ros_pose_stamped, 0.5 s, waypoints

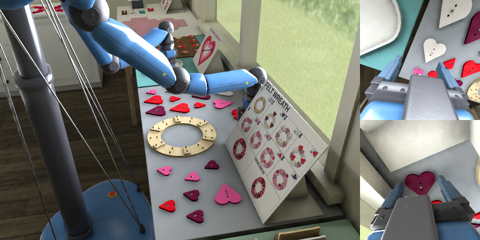R 643 -275 29, 0 0 -100, -89 45 0, 94. L 501 272 95, 0 0 -100, 0 -100 0, 94. Base. Camera -75 -1221 795, 33 78 -53, 91 -41 -4
right_pose: {position: {x: 0.6434, y: -0.2746, z: 0.0289}, orientation: {x: 0.525, y: -0.851, z: -0.001, w: 0.001}}
right_gripper: {position: 0.0940}
left_pose: {position: {x: 0.5013, y: 0.2721, z: 0.0950}, orientation: {x: 1.000, y: 0.000, z: 0.000, w: 0.000}}
left_gripper: {position: 0.0940}
base: {forward: 0.0000, left: 0.0000, turn_left: 0.000}

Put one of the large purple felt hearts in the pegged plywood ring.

right_pose: {position: {x: 0.6417, y: -0.2750, z: 0.0119}, orientation: {x: 0.526, y: -0.850, z: -0.002, w: 0.001}}
right_gripper: {position: 0.0820}
left_pose: {position: {x: 0.5014, y: 0.2720, z: 0.0948}, orientation: {x: 1.000, y: 0.000, z: 0.000, w: 0.000}}
base: {forward: 0.0001, left: 0.0000, turn_left: 0.000}
